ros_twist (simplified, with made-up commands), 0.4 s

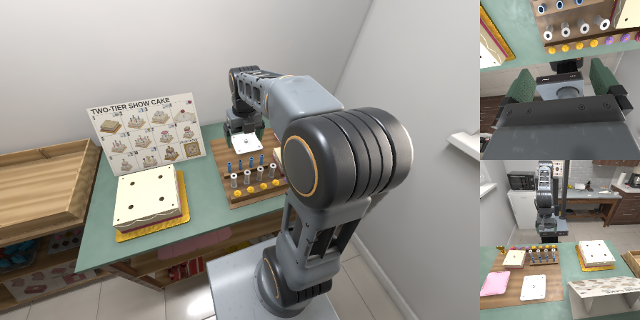R 441 -17 276, 0 0 -100, 0 -100 0, 94. Base. Camera 14 141 683, 63 -21 -75, -32 -95 0

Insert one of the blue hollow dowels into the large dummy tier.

twist: {linear: {x: 0.000, y: 0.000, z: 0.000}, angular: {x: 0.00, y: 0.00, z: 0.00}}
gripper: {position: 0.094}
cmd_vel: {linear: {x: 0.030, y: 0.000}, angular: {z: 0.000}}
